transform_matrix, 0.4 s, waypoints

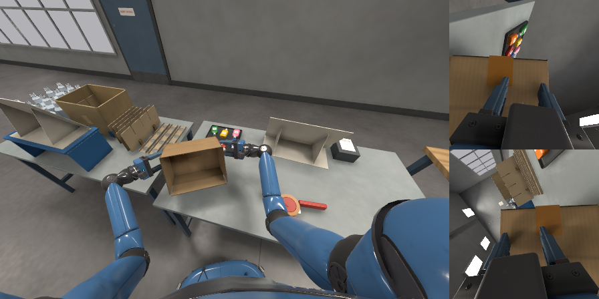R 665 -90 179, 47 86 -20, -35 -3 -94, 56. L 636 221 178, 62 -76 -20, 35 4 94, 56. Base. Head -9 47. Camera 109 -13 767, 67 -11 -73, -16 -99 0
right matrix: 0.813 -0.347 0.467 0.665 -0.508 -0.032 0.861 -0.090 -0.283 -0.937 -0.202 0.179; gripper: 0.056
left matrix: 0.701 0.346 0.623 0.636 0.654 0.035 -0.756 0.221 -0.283 0.938 -0.202 0.178; gripper: 0.056
base: 0.000 0.000 0.000
head: -0.160 0.822

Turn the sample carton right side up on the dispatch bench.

right matrix: 0.664 -0.664 0.344 0.668 -0.509 -0.065 0.858 -0.080 -0.548 -0.745 -0.381 0.165
left matrix: 0.557 0.661 0.503 0.641 0.626 0.064 -0.777 0.214 -0.546 0.748 -0.378 0.164
